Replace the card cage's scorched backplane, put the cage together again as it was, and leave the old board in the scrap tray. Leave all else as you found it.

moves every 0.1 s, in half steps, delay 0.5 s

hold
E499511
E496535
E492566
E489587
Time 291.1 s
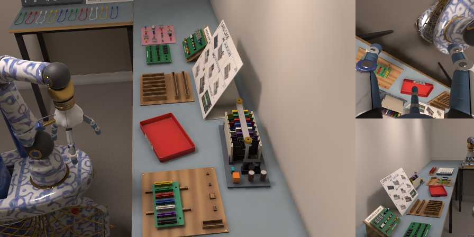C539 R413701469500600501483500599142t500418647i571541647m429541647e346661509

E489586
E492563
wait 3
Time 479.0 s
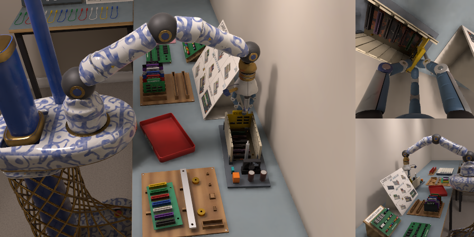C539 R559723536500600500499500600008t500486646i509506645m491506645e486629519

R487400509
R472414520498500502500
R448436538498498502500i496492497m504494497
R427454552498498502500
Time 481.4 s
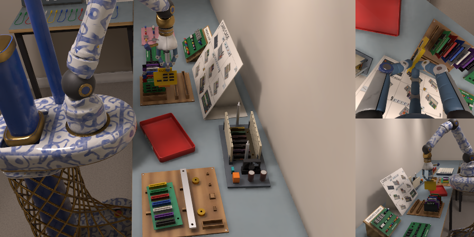C539 R481707592500600494493506600005t500486646i506506644m493506644e445599539

R500516500
R502504498
hold
hold
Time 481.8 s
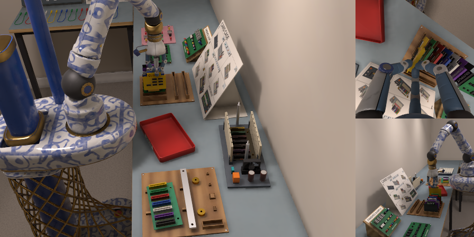C539 R471718599499600492492508599005t500486646i506506644m493506644e446603547

R500500500
R500504500
R500508500498500500500
R500510498496502500500
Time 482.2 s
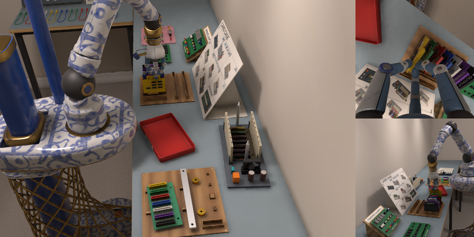C539 R471720599499600493492507599005t500486646i506506644m493506644e447604548

R500512498
R500512500
R500512500
R500510500
R500510498
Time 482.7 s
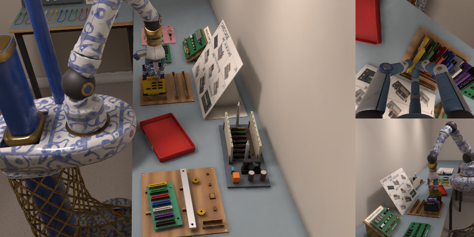C539 R472722599499600491492509599005t500486646i506506644m493506644e448605549

R500512498
R498512498502500500500
R498510498
R500510498502500500500
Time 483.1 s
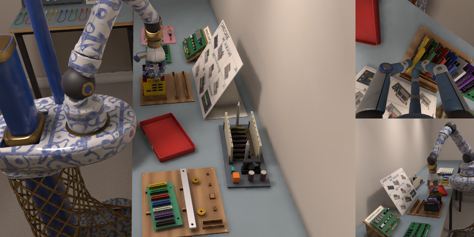C539 R472724599499600491493509599005t500486646i506506644m493506644e448606550

R500510498
R500506498502500500500
R500502500
hold
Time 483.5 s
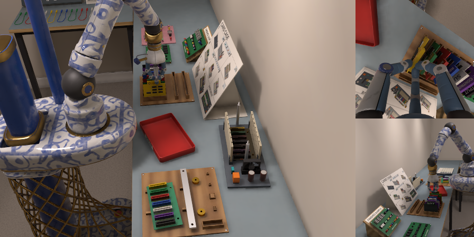C539 R471727598499600492492508599005t500486646i506506644m493506644e449607551

R500500500
Rt500507496i494495496m505495496
Rt500503499i497498499m502498499
R500498500t500499500i501500500m499500500
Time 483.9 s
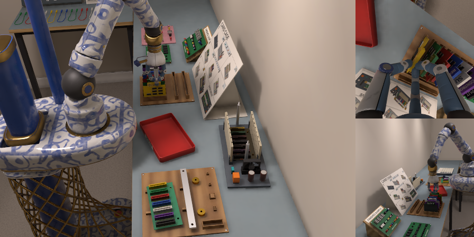C539 R472728598499600493492507599005t500486646i506506644m493506644e450607551

Rt500499500i501501500m499501500
R500498500t500499500i502501500m499501500
Rt500499500m498501500
hold
hold
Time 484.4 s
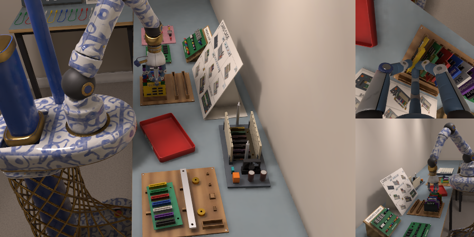C539 R472728598499600493492507599007t500485647i507506645m493506644e450607551

Ri503501501m498501501
R500498500i505501501m496501501
R500484500t500496500i508503501m493503502
R502466498i507503501m493502501
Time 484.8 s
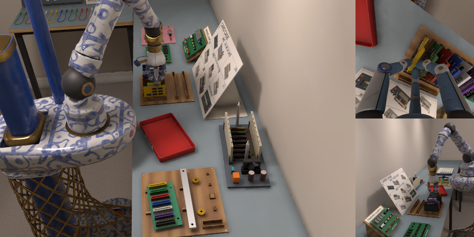C539 R472728598499600493492507599011t500483647i509507645m491507644e450607551

R509460489500512500500m495502501
R520464476500528498500
R536472459500536498500
R547476446500538498500
R558482439500538498500
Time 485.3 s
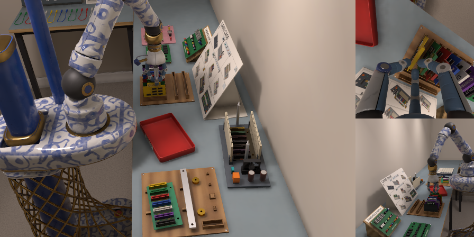C539 R472725598499600493492507599021t500480647i516510646m485510646e449606550

R560484433500538498500
R563486429500536498500e501490472
R565488428502536496500
R567490426500538496500
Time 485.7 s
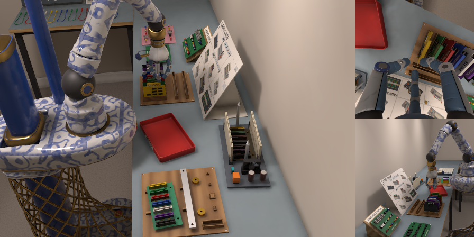C539 R478718590499600494515506599025t500479647i518511646m482510646e447602543

R569492424500538498500
R569494422500538498500
R571494422500538498500
R569496422500538498500
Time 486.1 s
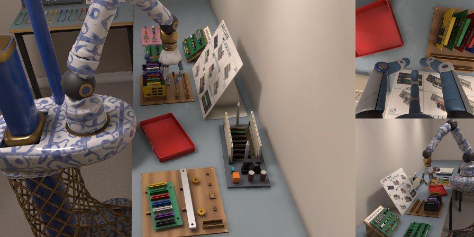C539 R491716576499600495541505591025t500479647i518511646m482510646e448600537

R569498422500536498500
R569498422500536498500
R569500422502538498500
R569502424502538496500
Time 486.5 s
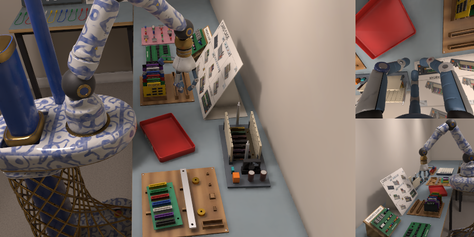C539 R506714560499600496565504576025t500479647i518511646m482511646e452600531

R567504426500538496500
R565504428500538498500
R563506429500538498500
R560510433500538498500
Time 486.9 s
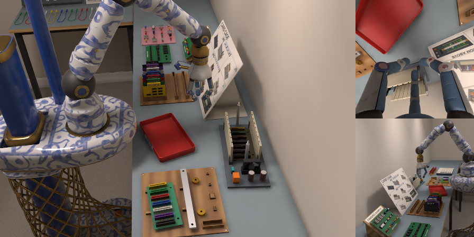C539 R520714544498600498583503556025t500479647i518511646m482511646e459603527

R554514439502536498500
R545520450502536498500
R534524459500536498500
R520528476500526498500
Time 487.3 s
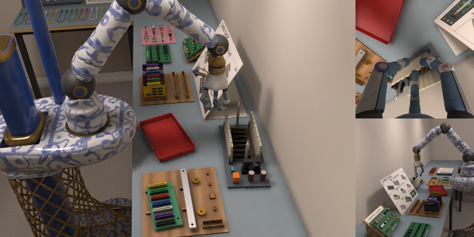C539 R534715528499600499595501531025t500479647i518511646m482511646e467608523

R507528493
R500518500
hold
hold
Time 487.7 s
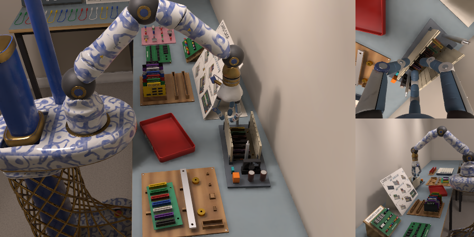C539 R543719517499600500600501505025t500479647i518511646m482511646e474614520

R500500500
hold
R500512500
R500526500t500502500i499499500m501499500
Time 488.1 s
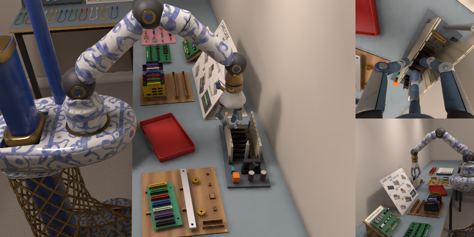C539 R544723516500600500600500500025t500479647i518511646m482511646e476616519

R500534500t500505500i496497500m504498500
R500534502t500505500
R500524502t500505500i496498500m504498500
R500508500t500505500i496498500m504497500
Rt500500499i496498500m504497500
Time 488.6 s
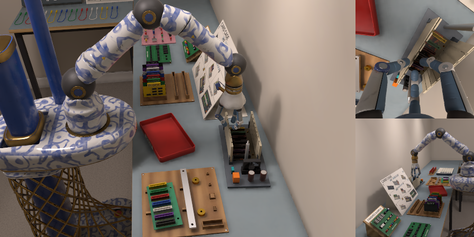C539 R544725516500600500600500501025t500480647i518511646m482510646e477617520

Rt500499500i496497500m504497500
Rt500504498i497498498m503498498
Rt500509497i493496496m507496496
Rt500512495i490494493m510494493
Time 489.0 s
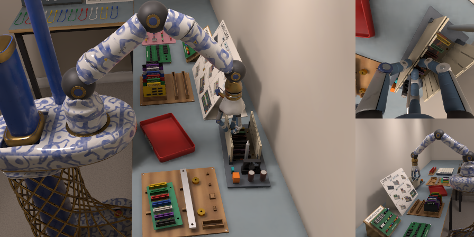C539 R545730516500600500600500501014t500485647i513508647m487508647e479620520

R500486500
R500466500t500511495i493494495m507494495
R502440500i494494496m506494496
R500418500
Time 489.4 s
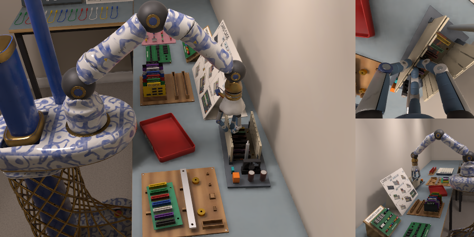C539 R544730516500600500600500501008t500486647i509506646m491506646e479620520

R497404510i495493496m505493496
R490398521498500498500
R480408544499498494500
R472420564499498494500
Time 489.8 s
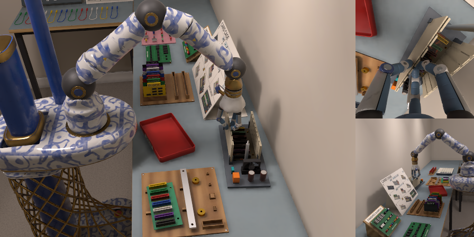C539 R545724516500600500600500501005t500487646i507506644m493506644e477617519

R465438581499498494500
R460454591499498494500
R457470597501498492500t500512494i496493497m504493497
R455478598501498494500
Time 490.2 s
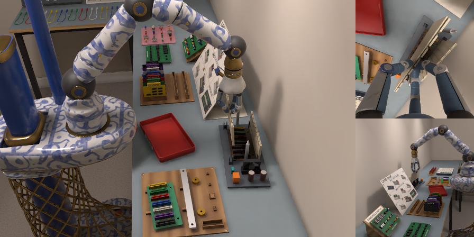C539 R543704521503600500600497501004t500487647i507506644m493505644e467608521

R455486600499498494500
R455494602499498494500
R455500600501496494500
R457504601501496494500
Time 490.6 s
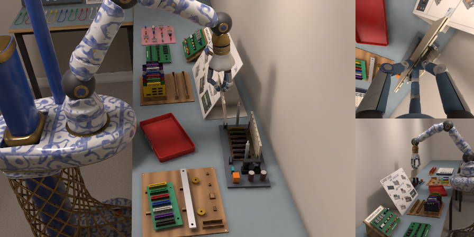C539 R535694539508600499600492502004t500487647i507506644m493505644e456601526

R455508600501498494500
R455512600501498492500
R455516598501498492500
R455520598501498494500i497493497m503493497
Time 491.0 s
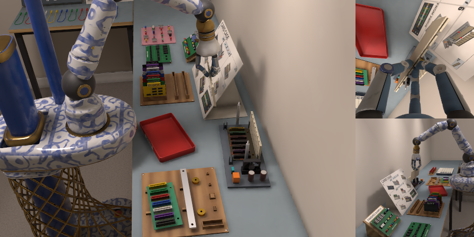C539 R526693560513599498599487504004t500487647i507506645m493505645e449598532

R457524599499498494500
R457526597499498492500e483520559
R455532594501498492500
R456536592501498492500
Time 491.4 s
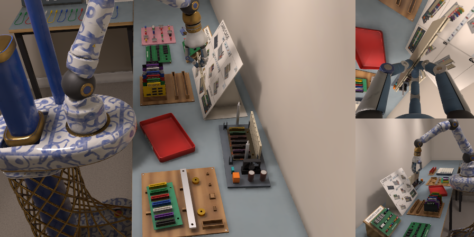C539 R516695581518598498598482506004t500487647i507506645m493505645e445599540

R460546591501496494500t500513493i498493497
R462552587499496492500
R467562571501498492500
R475566552501498492500
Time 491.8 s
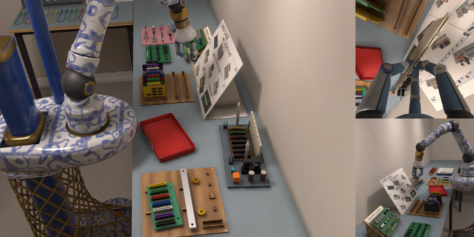C539 R508701602523597498597477507004t500487647i507505645m493505645e442604551

R488562525
R495552508
R498532500
R500512498i498492498m502493498
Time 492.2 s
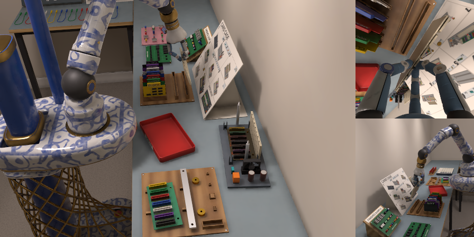C539 R500712619528596497596472509004t500487646i507505644m493505645e440612564

hold
hold
hold
hold
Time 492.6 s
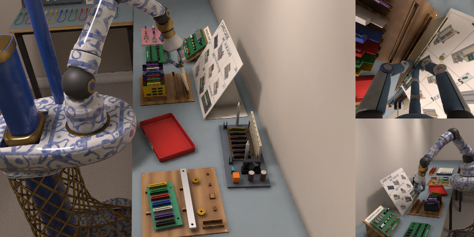C539 R498723623530595497595470510004t500487646i507505644m493505645e440618570

R498500500500500498500
R496504502501500492500
R494508501501498490500
R496510502501498492500t500511495i493494494m507494494
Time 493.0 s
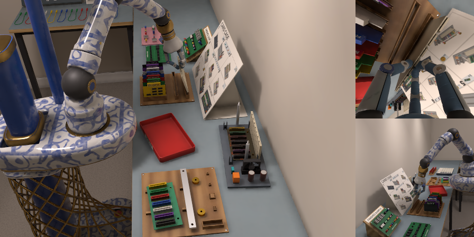C539 R498723623530595498595470510005t500487647i507505645m493505645e440618570

R498510500
R500508500
R500506500
R500504498
R498504500
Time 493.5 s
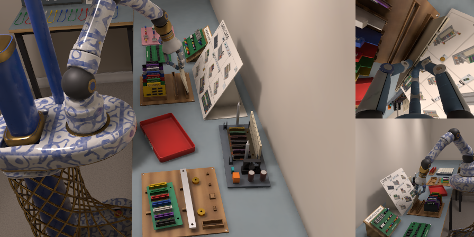C539 R498724623534594498593466510005t500487647i507505645m493505645e437618572

R498504500
hold
R500502498i494494496m506494496
R500504498
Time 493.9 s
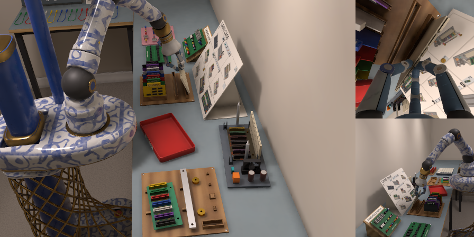C539 R498726623535594499593465510004t500487647i506506644m494506644e437619572

R500504500
R500498500
hold
hold
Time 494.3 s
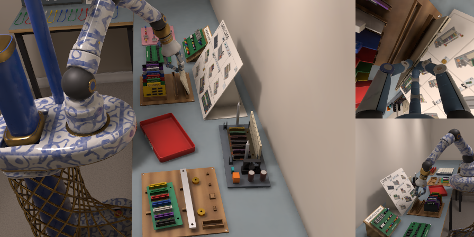C539 R498727623535594499593465510004t500487647i506506644m493506644e437620573

hold
hold
Ri495493496
hold
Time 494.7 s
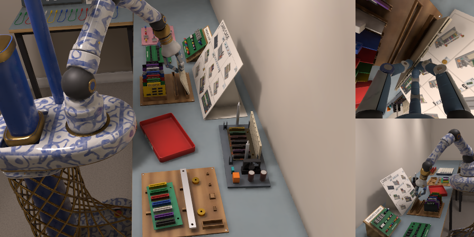C539 R497727623535594499593465510004t500487647i506506644m493506644e437620573

R496500500500500502500
R492500499499502506500
R492500499499502508500
R500498500499502510500
R508498501499500514500i493494496m507494496
R512498501499500516500
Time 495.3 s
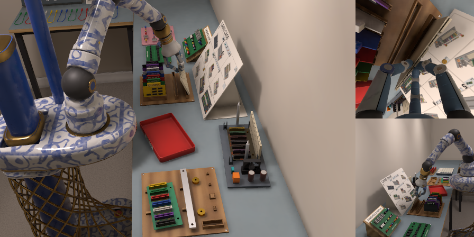C539 R497727623535594499593465510004t500487647i506506644m493506644e437620573

R514496501498500518500
R512498501497502516500
R512500501499502516500
R512500503499500516500
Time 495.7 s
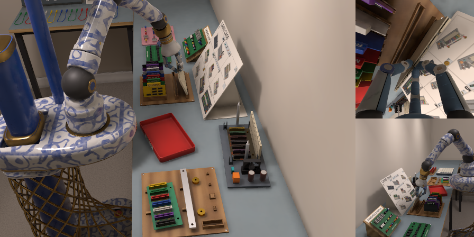C539 R497727623529596498595471509004t500487647i506506644m493506644e441620571

R514500503499500514500
R514502503499502514500
R514502503499502514500
R514504503499500514500
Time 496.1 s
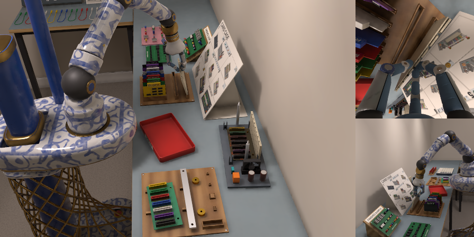C539 R499727624518598496598482509004t500488647i506506644m494506645e448623570

R512504503499500512500
R509502507499500508500
R509500509499500506500
R507500511i493492495m507493495
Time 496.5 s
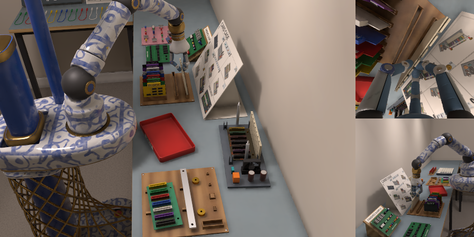C539 R501727624507600495599493509004t500488647i506506645m494506645e454628570

R505504507502502500500
R504506502
R502508498504500498500
R501508494
